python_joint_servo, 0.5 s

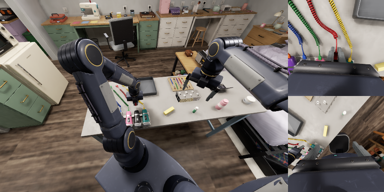R joints -35 36 8 69 -19 90 45, 445 31 1095, 0 0 -100, 0 -100 0, 110. L joints 27 14 3 124 -32 38 45, 327 350 846, 0 0 -100, 70 -71 0, 11. Torso joints 471. Camera 33 47 1478, 49 37 -79, 60 -80 0
right.servo_j([-0.614, 0.622, 0.140, 1.196, -0.338, 1.574, 0.778])
right.gripper.move(0.110)
left.servo_j([0.479, 0.248, 0.052, 2.161, -0.554, 0.656, 0.780])
left.gripper.move(0.011)
torso.move(0.471)

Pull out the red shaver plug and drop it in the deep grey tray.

left.servo_j([0.467, 0.124, 0.089, 2.075, -0.446, 0.858, 0.681])
left.gripper.move(0.008)
